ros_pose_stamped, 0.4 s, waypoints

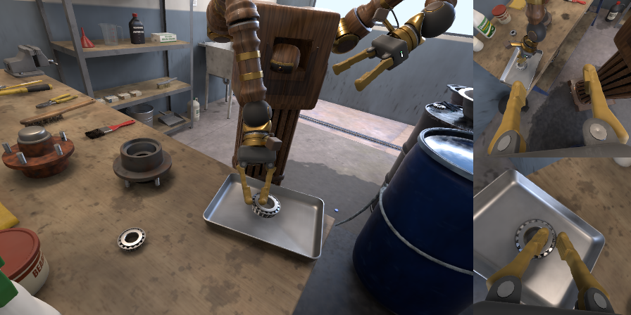R 604 -208 53, 69 -8 -72, -11 -99 0, 14. L 437 40 301, -7 -75 -66, -100 4 7, 100. Camera 987 -359 427, -81 20 -55, 17 98 10
right_pose: {position: {x: 0.6038, y: -0.2084, z: 0.0527}, orientation: {x: 0.926, y: -0.049, z: 0.373, w: 0.022}}
right_gripper: {position: 0.0144}
left_pose: {position: {x: 0.4366, y: 0.0400, z: 0.3014}, orientation: {x: 0.642, y: -0.645, z: 0.264, w: 0.318}}
left_gripper: {position: 0.1000}

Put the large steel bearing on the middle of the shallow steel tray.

right_pose: {position: {x: 0.6032, y: -0.2043, z: 0.0330}, orientation: {x: 0.926, y: -0.049, z: 0.374, w: 0.019}}
right_gripper: {position: 0.0000}
left_pose: {position: {x: 0.4362, y: 0.0394, z: 0.3017}, orientation: {x: 0.642, y: -0.645, z: 0.265, w: 0.318}}
